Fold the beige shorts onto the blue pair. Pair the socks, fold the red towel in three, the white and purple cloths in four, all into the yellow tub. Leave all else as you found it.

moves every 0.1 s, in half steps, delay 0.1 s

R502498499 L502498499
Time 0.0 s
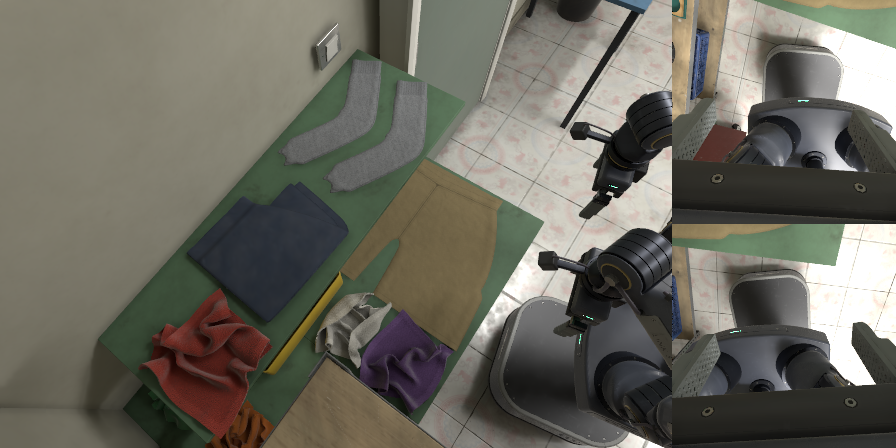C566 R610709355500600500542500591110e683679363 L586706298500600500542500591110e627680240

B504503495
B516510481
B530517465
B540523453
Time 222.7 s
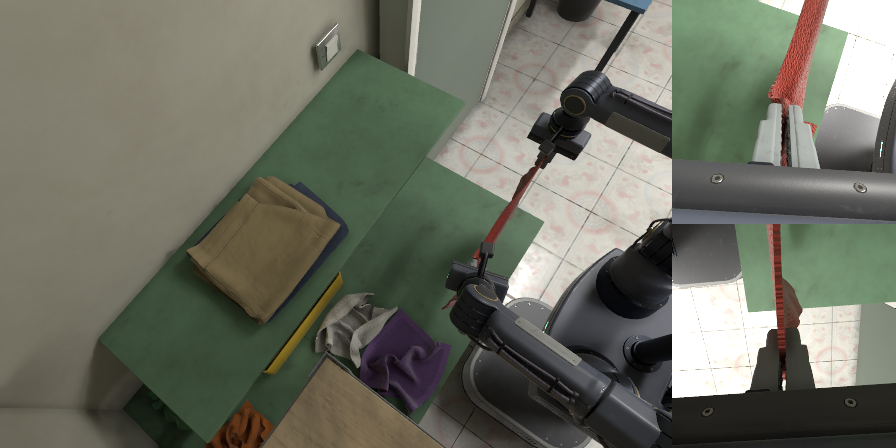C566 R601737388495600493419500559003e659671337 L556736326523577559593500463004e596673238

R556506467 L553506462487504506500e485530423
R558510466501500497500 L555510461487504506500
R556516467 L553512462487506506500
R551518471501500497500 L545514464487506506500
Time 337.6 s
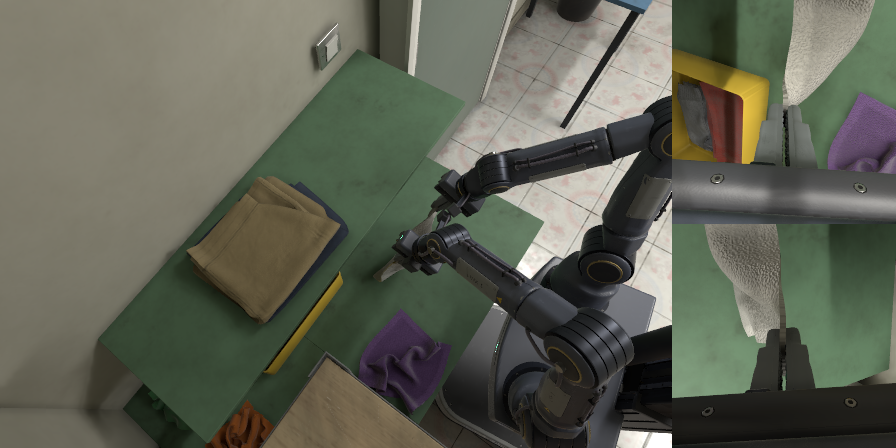C566 R539764376456589511428458555003e635675368 L514764340461590517575542450002e577674273

hold
hold
hold
hold
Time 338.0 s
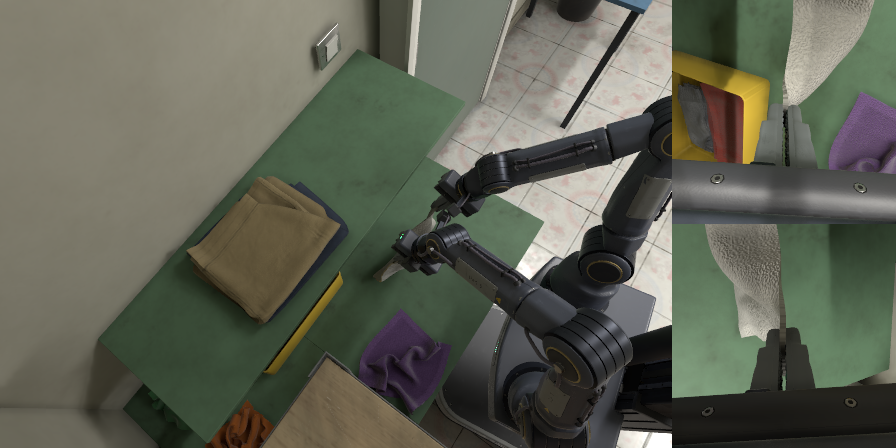C566 R539764376456589511428458555003e635675368 L514764340461590518575542449002e576674273

hold
L501500496
hold
hold
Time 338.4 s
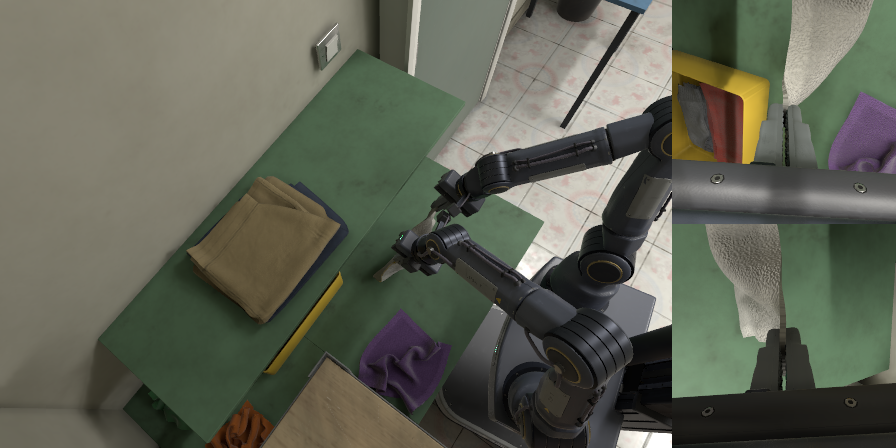C566 R539764376456589511428458555003e635675368 L514764340461590518575542449002e576674273

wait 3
R503494501501500502500 L499494496
R504488507 L497488497501500502500
R506484513501500502500 L494482496503500503500
R507480516503500503500 L494480494
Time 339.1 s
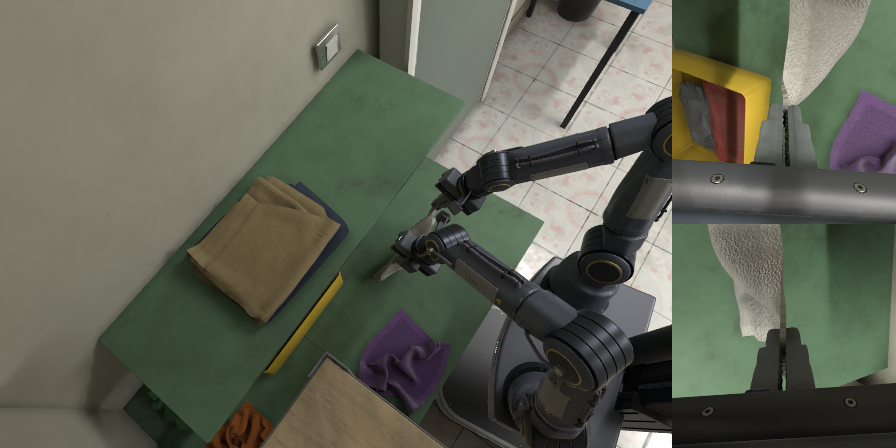C566 R540763377455589511429457555003e636675368 L513763340461590518575543449002e576674273

R509478516503500503500 L493480492501500504500
R510478518503500503500 L492478494501500504500
R510478518503500503500 L492478496503500503500
R509478516503500503500 L492480494503500503500
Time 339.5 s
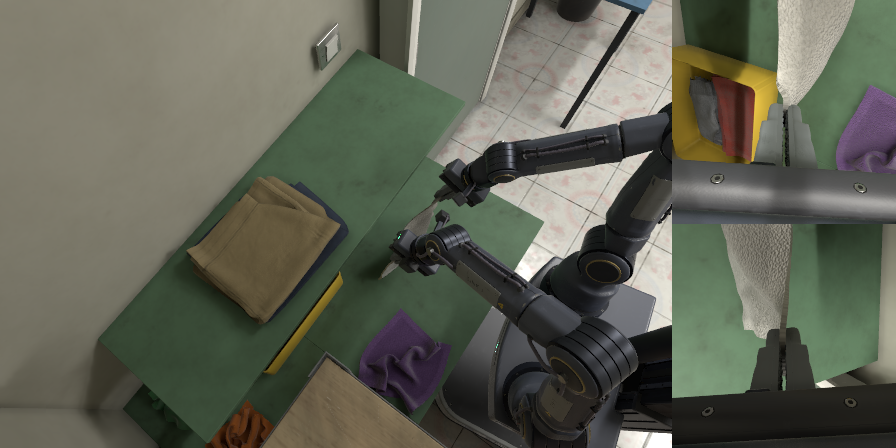C566 R542759381453588512429455555003e639675366 L511759339459589519574545450002e576673270

R509482514503500503500 L494484494
R506488511 L496486495
L499492496501500502500
R502496499
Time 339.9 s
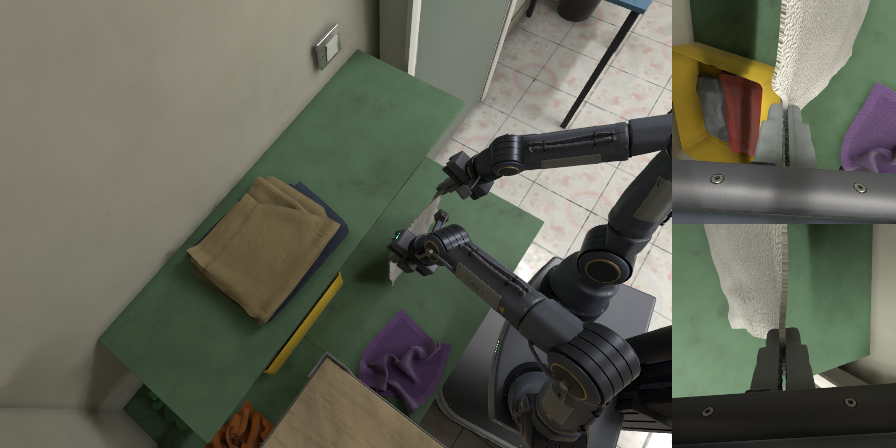C566 R543756384452587513430453554003e642675364 L510755338458588520574547451002e576672268

hold
hold
hold
hold
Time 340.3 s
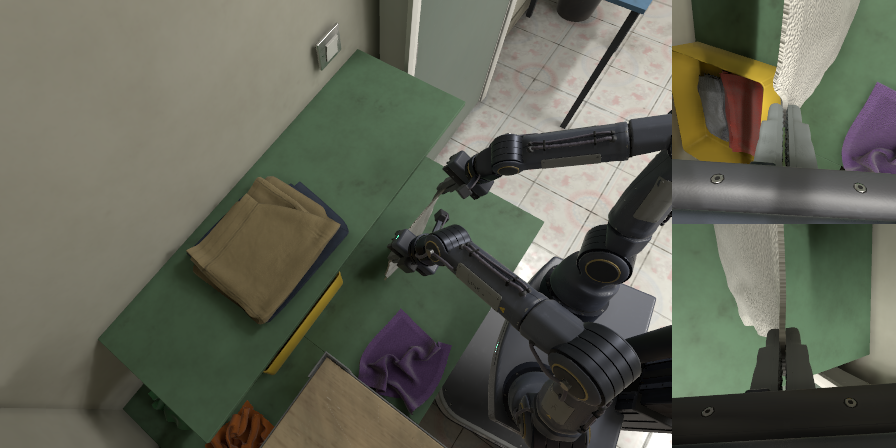C566 R543756384452587513430453554003e642675364 L510755338457588520573547451002e577672268

hold
hold
hold
hold
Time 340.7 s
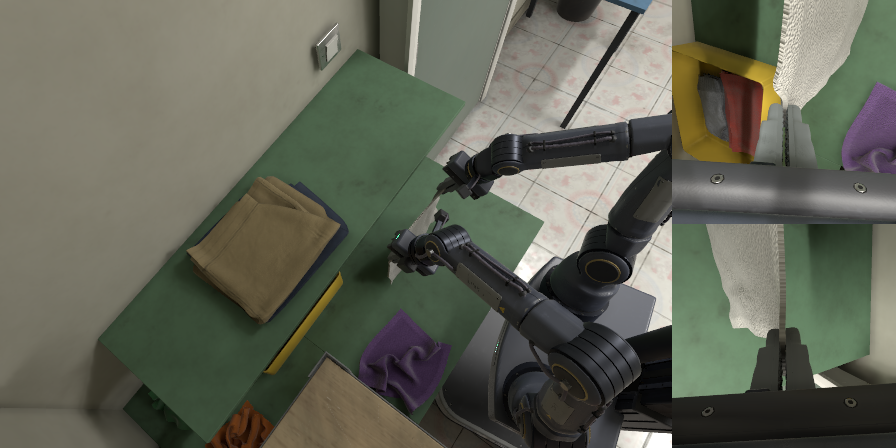C566 R543756384452587513430453554003e642675364 L510756338457588520573547451002e577672268

hold
hold
hold
hold
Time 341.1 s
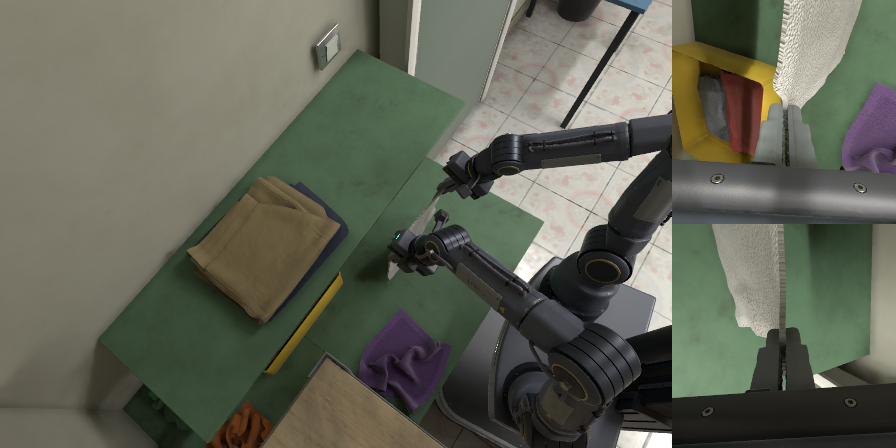C566 R543756384452587513430453554003e642675364 L510756338457588520573547451002e577672268

hold
hold
hold
hold
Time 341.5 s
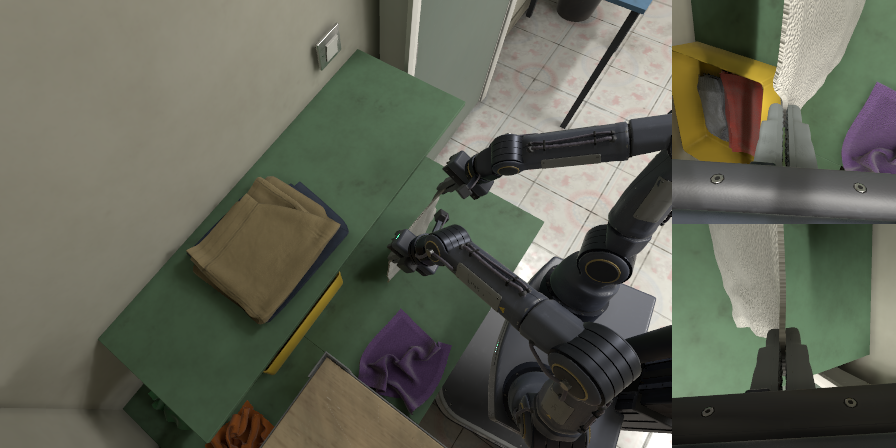C566 R543756384452587513430453554003e642675364 L510756338457588520573547451002e577672268

hold
hold
hold
hold
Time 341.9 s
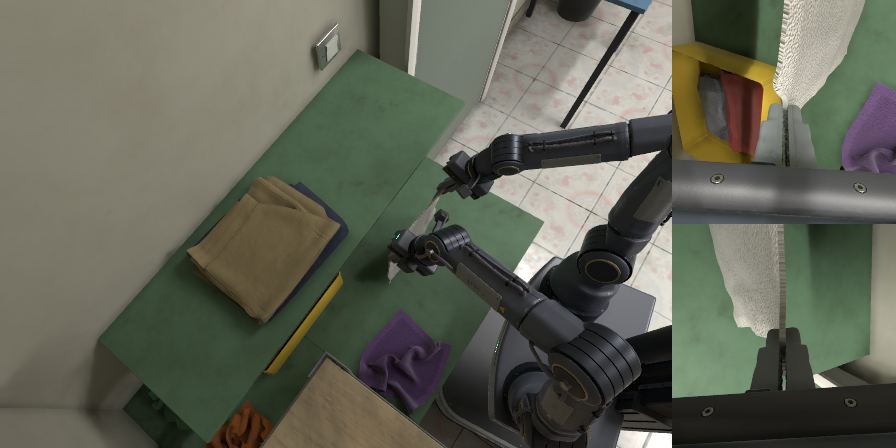C566 R543756384452587513430453554003e642675364 L510756338457588520573547451002e577672268

hold
hold
R503506503500500500500 L501506497
R506514506499500498500 L502514499497500499500
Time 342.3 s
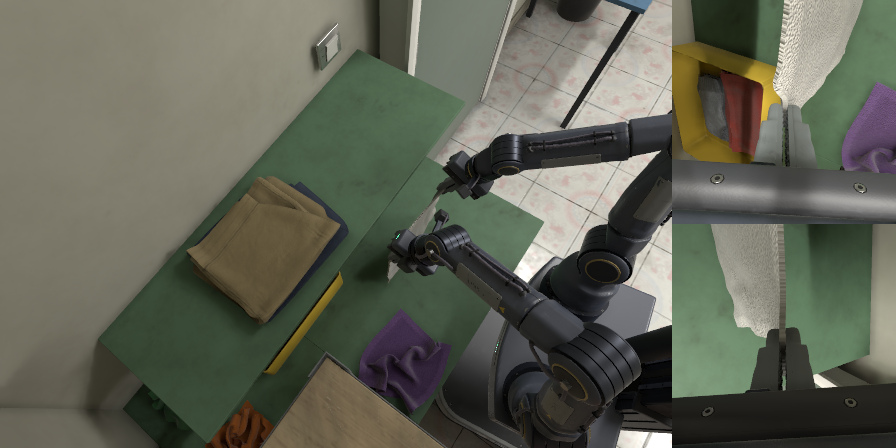C566 R543756384452587513430453554003e642675364 L510756338457588520573547451002e577672268

R508522506497500497500 L502522499496500495500
R509526501496500495500 L505526496496500493500
R516524493496500493500 L513526489496500493500
R525520486496500493500 L522524482494500494500
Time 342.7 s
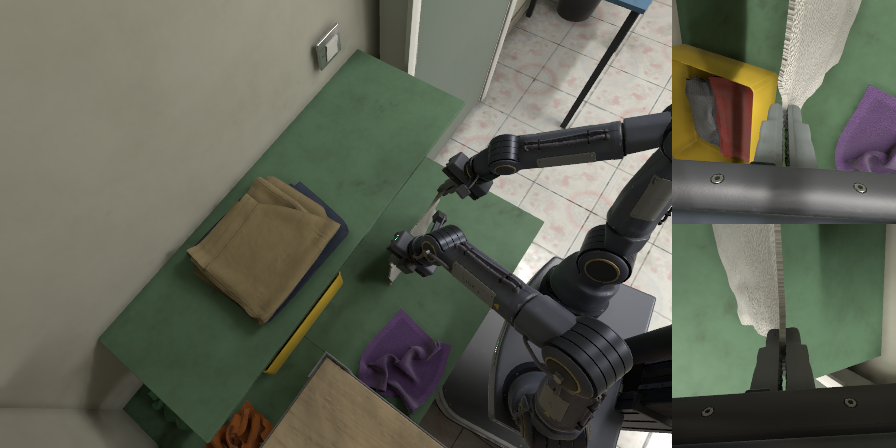C566 R544761385455589511429457555003e641675366 L511761338461590518575543450002e575673270

R529520480496500493500 L526522477494502494500
R529522480495502491500 L528522476494502494500
R525522481493502492500 L526522477493500492500
R525524481493500492500 L525524479493500492500
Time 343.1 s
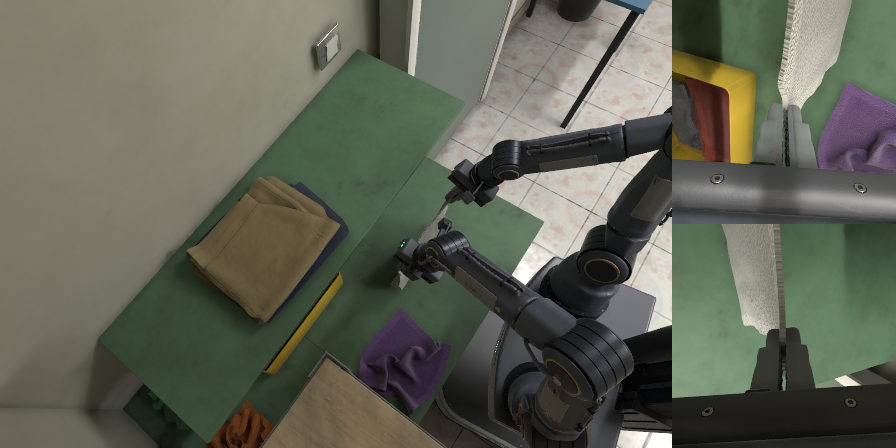C566 R550766381460591507427463557003e641675365 L516766335466593515577537448002e575673269

R524524484496500493500 L521524481494500494500
R525526481496500493500 L523526480494500494500
R524524482496500493500 L523526480495500491500
R524524484495500491500 L521526481495500491500e502502508
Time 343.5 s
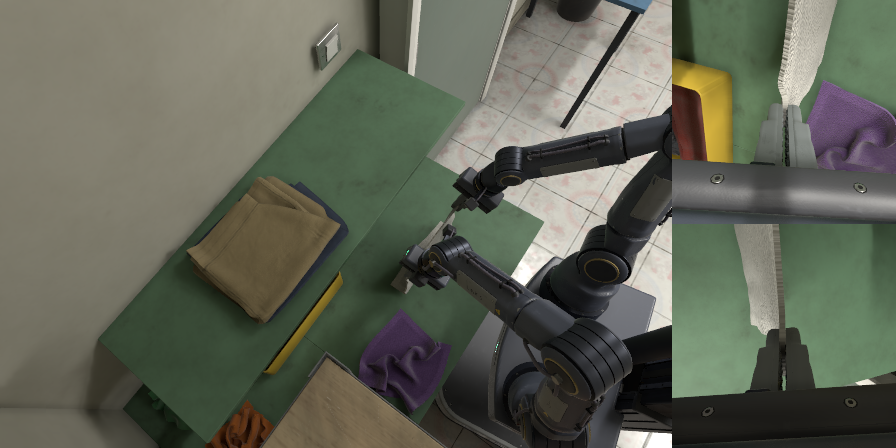C566 R555772378464593503425469558003e641675365 L521771331471595511579530447002e574673269

R524526484493500492500 L523526480494500494500e503504510
R524526484493500492500 L524524482494500494500e498502507
R524524484495500491500 L523526480493500492500e496502506
R524524482495500491500 L521526481493500492500
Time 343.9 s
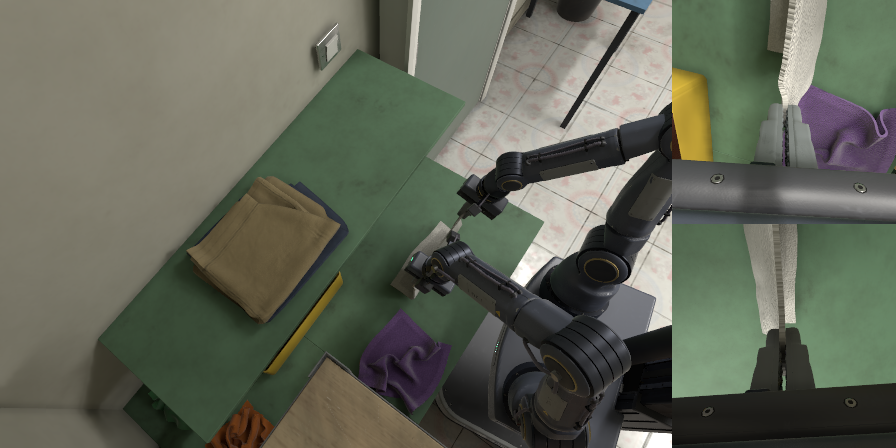C566 R559777374470595499423476560003e640675366 L526777328476597508580524446002e574674270

R524524484495500491500 L521526481493500492500
R524524484493500492500 L523526480493500492500
R524526484493500492500 L523526480494500494500
R524526482495500491500 L524526482493500492500
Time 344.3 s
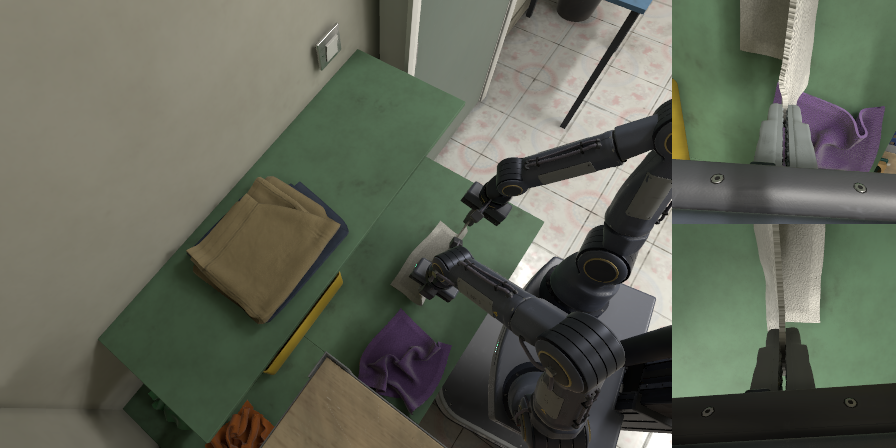C566 R564783371475597495422483560003e638676367 L530783324482598503582517445002e573674272

R522524482495500491500 L522526482495500491500
R524526482493500492500 L521526481495500491500
R524526484493500492500 L521526481493500492500
R522526484495500491500 L524526482493500492500
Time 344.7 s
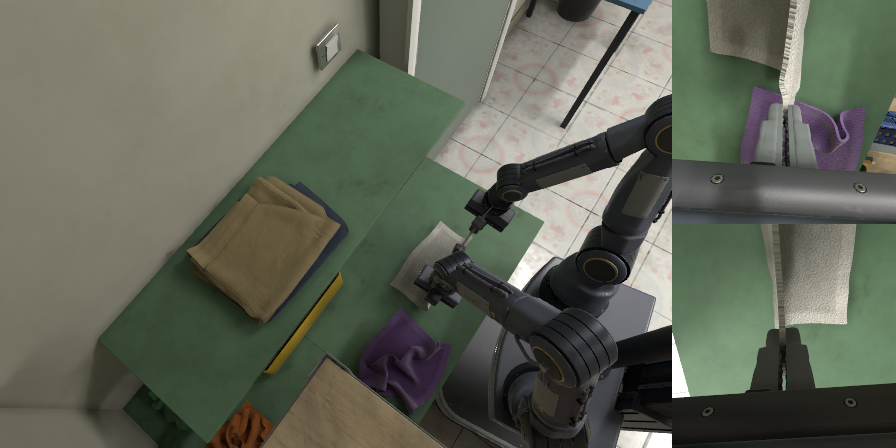C566 R568789368481598490421490561003e636676369 L535789321488599500583510444002e572675274

R522524484495500491500 L522526482493500492500
R522524484493500492500 L521526481493500492500
R519520487494502494500 L518520484496500493500
R515514489496500495500 L513514487496500495500
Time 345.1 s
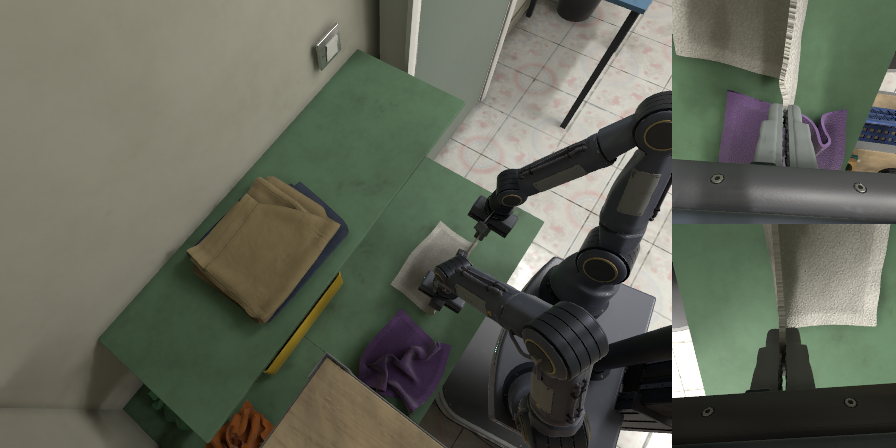C566 R573794365486598486421498561003e632677372 L539794318494600495583502444002e570676276

R508506493
L503502495
hold
hold
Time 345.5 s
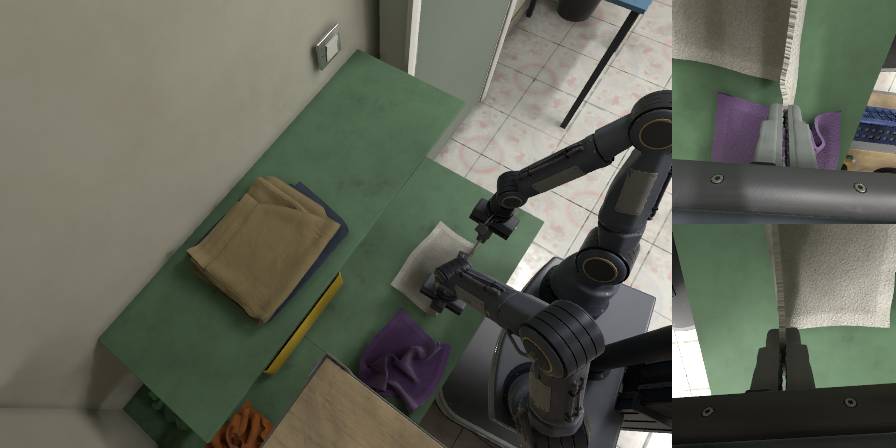C566 R574796364488598485421499561003e631678373 L540795317496600494583500444002e569677277

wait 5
R498500501500502500500 L496498501500502500500
R495500504500504500500 L487496506500504500500
R490502509502504499500 L479494513498504501500
R485502511502504499500 L474494517498504501500
R482502514499504498500 L473498519500504500500
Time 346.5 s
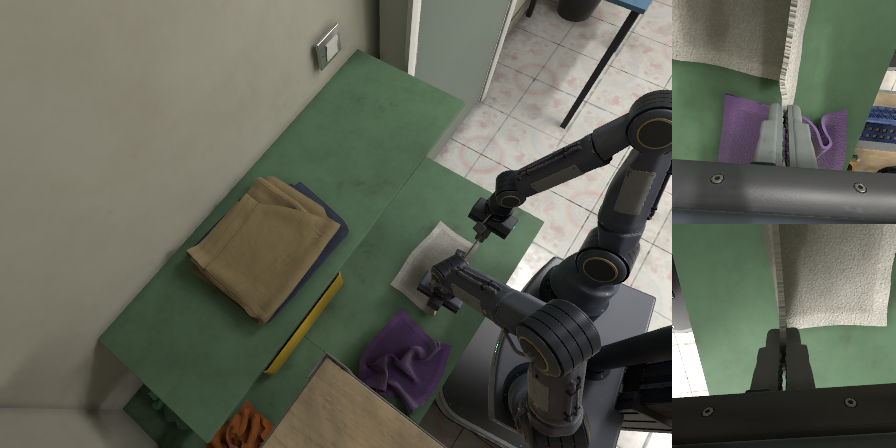C566 R573796365487598485422499563003e630678374 L538795319496600495582500443002e568678278

R480504517 L471500520
R478504518 L471504520e489514525
R475504521 L471504520
R475504521 L471506520
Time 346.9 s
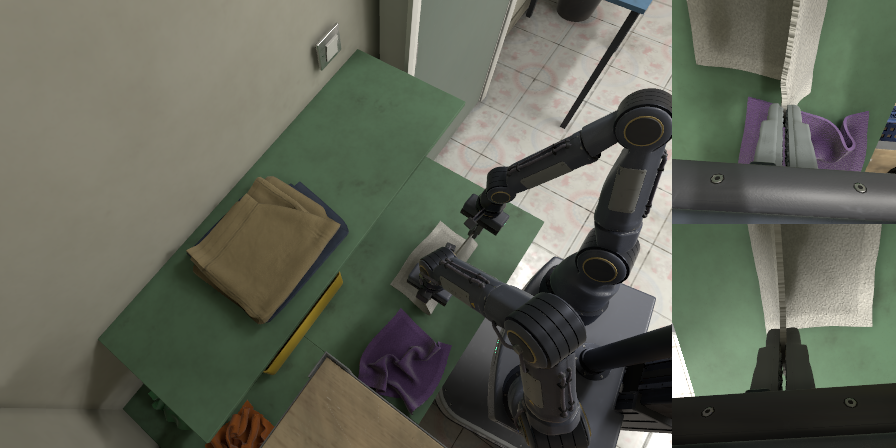C566 R568797368488598485423500564003e626680376 L531795324496600495581500441002e564680282

R477506520 L473506521
R477508520 L475508519
R479510519 L475510519
R480512517 L476514518497500499500
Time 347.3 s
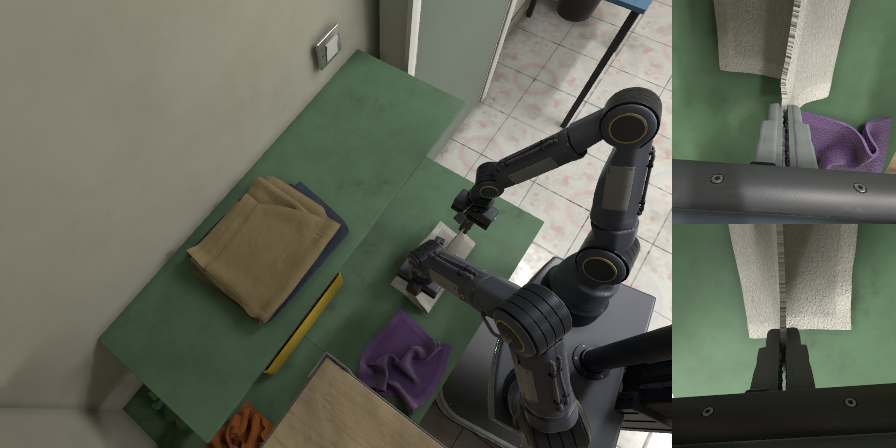C566 R562799373488598485423500564003e621682379 L526797329496600495581500441002e561683286

R482514516499500498500 L478518518
R482518516499500496500 L478522518497500497500
R484520516497500497500 L478524516497500497500
R485522513497500497500 L479524513497500497500
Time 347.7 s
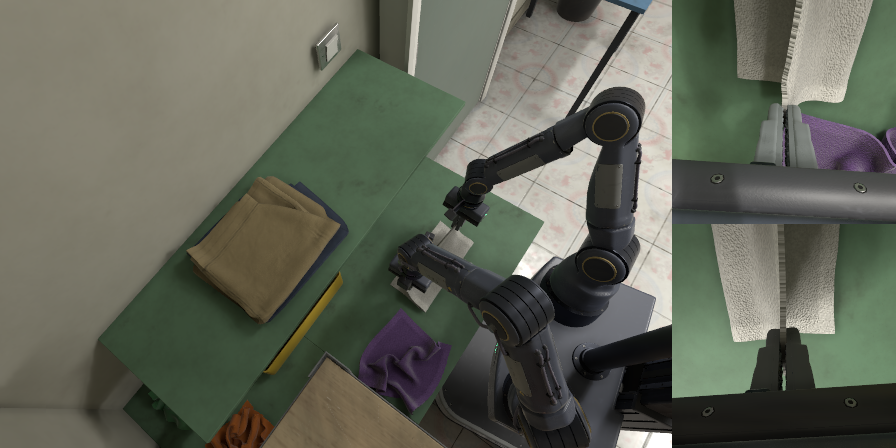C566 R558802377489598484423501564003e616686383 L521801333497600493581498441002e557688291

R487522513496500495500 L483524512497500497500
R487522513 L483526512496500495500
R489524512496500495500 L485528511496500495500
R490526509496500495500 L486528509496500495500
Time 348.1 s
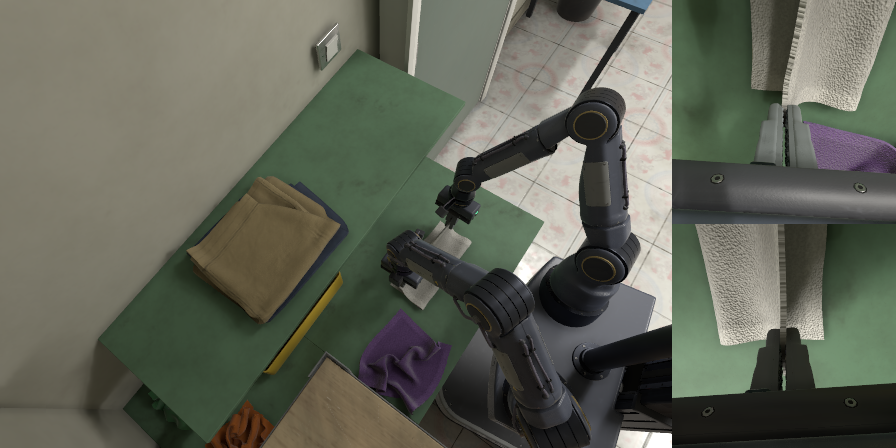C566 R555808380491598482423505564003e611690387 L517806337501600491581494442002e552695296

R492526509496500495500 L488530508496500495500
R492526509496500495500 L490532508496502495500
R494526506496500495500 L491532505496502495500
R495522504498500494500 L492526502497500497500
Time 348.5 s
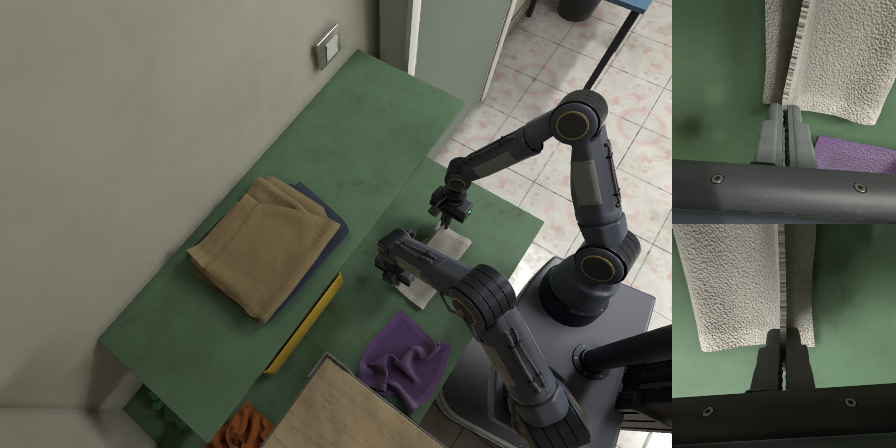C566 R552814382495598478423510564003e605696391 L514813339505599488580489442002e547702300

R497516503499500496500 L494520500497500497500
R500508500 L497510499497500499500
hold
hold
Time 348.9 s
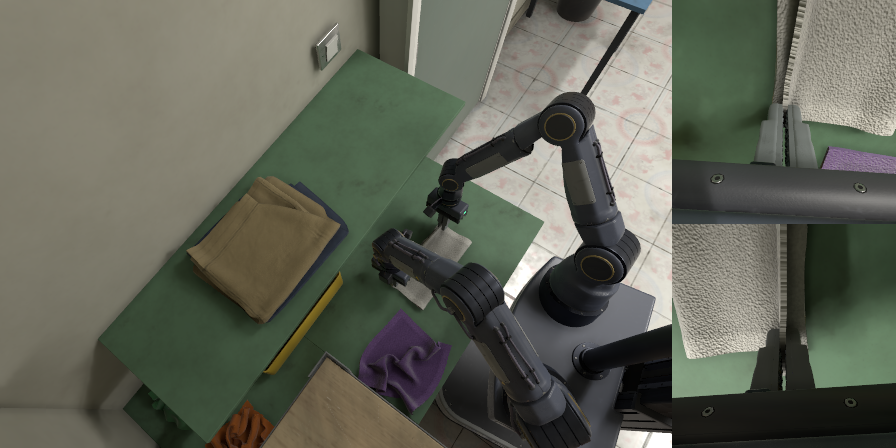C566 R551818383497597477424513563003e602700393 L513818340507599487580486442002e545706302

hold
R501498502499500498510 L499498498500500500510
R497496503500500500525 L497498499500500500526
R493492504503500501500 L494494500501500504500
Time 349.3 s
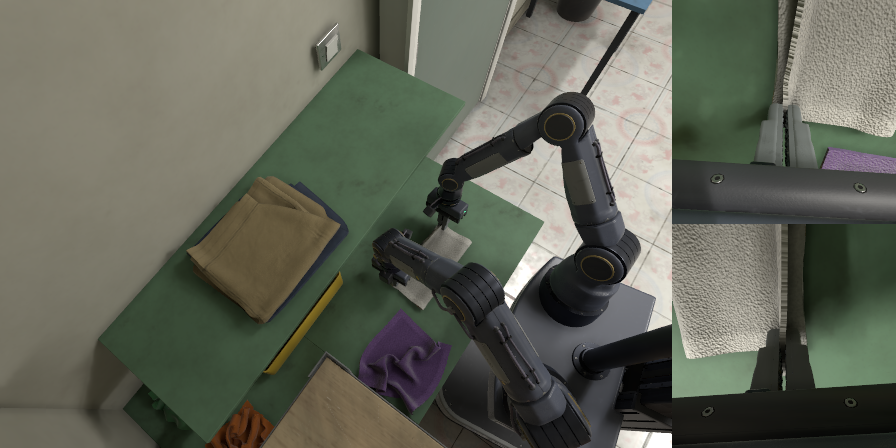C566 R551818384498597476424514564003e602700393 L513818340507599487580486442002e545706302

R490488509506500504537 L490490503502500506537e512496505
R485484513507500508500 L490484508504502507500
R486478515508500510500 L490478509508500510528
R492474513507500508500 L494472506513496513500
